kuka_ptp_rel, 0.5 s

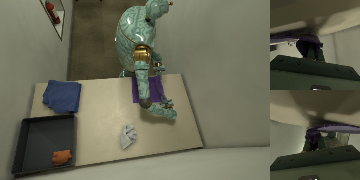R joints 24 56 -45 67 162 -107 69, 326 -317 50, -25 88 -40, -84 -40 -35, 17. L joints -8 3 -38 101 67 -47 100, 282 -129 54, 26 -91 -33, 91 11 40, 6. Torso joints 385. Base. Camera 19 -831 1186, 3 43 -90, 99 14 10

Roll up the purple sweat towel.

R: PTP_REL {A1 -7.79, A2 -2.30, A3 15.19, A4 2.80, A5 1.14, A6 -9.90, A7 -9.18}
R: GRIP(9.5)
L: PTP_REL {A1 0.69, A2 3.18, A3 -3.95, A4 4.20, A5 -2.66, A6 3.37, A7 -15.08}
L: GRIP(3.3)
